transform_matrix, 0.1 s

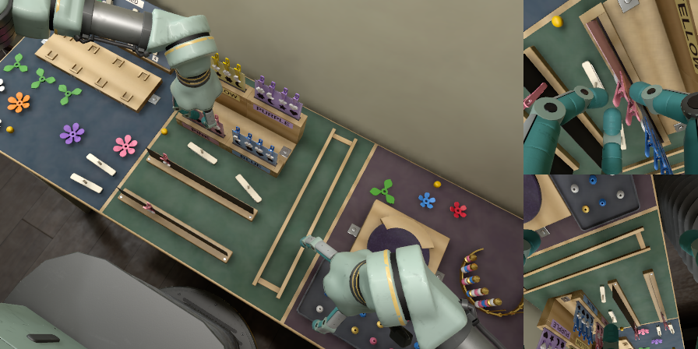R 365 -219 199, 6 17 -98, -62 78 9, 135, tips 0 -76 146, 65 37 147, -65 38 146. L 541 166 119, 0 2 -100, 100 3 0, 19, tips 0 28 145, 11 -5 146, -12 -5 146. Base. Camera 224 -139 897, 32 16 -93, 51 -86 3
right matrix: -0.780 -0.622 0.063 0.365 -0.606 0.778 0.167 -0.219 -0.152 0.092 -0.984 0.199; gripper: 0.135; thumb: 0.000 -0.076 0.146; index: 0.065 0.037 0.147; middle: -0.065 0.038 0.146
left matrix: -0.028 1.000 0.001 0.541 0.999 0.028 0.018 0.166 0.018 0.001 -1.000 0.119; gripper: 0.019; thumb: 0.000 0.028 0.145; index: 0.011 -0.005 0.146; middle: -0.012 -0.005 0.146
base: 0.000 0.000 0.000

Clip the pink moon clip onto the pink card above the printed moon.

right matrix: -0.780 -0.622 0.063 0.365 -0.606 0.777 0.167 -0.219 -0.152 0.092 -0.984 0.199; middle: -0.066 0.038 0.146
left matrix: -0.028 1.000 0.001 0.539 0.999 0.028 0.018 0.166 0.018 0.001 -1.000 0.129; gripper: 0.053; thumb: 0.000 0.039 0.147; index: 0.029 -0.016 0.146; middle: -0.027 -0.015 0.146
